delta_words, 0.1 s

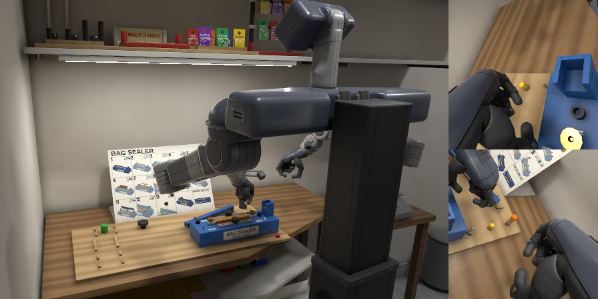R 279 478 1427, -1 100 0, -89 -1 47, 10, tips 17 30 107, 18 65 108, 7 44 74, -10 40 66, -22 39 60. L 104 576 1354, 0 100 -1, -44 -1 -90, 16, tips 17 -25 107, 17 -69 108, 7 -44 74, -10 -40 66, -22 -39 59. Base. Camera 657, 1 25 97, 100 -3 0

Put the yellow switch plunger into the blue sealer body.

R right 0 open 1t500499500i500500500m500500500r500500500l500500500 L right 11 down 11 away 31 ccw 9 open 1t501500500i500500500m500500500r500500499l500500500 B500500500
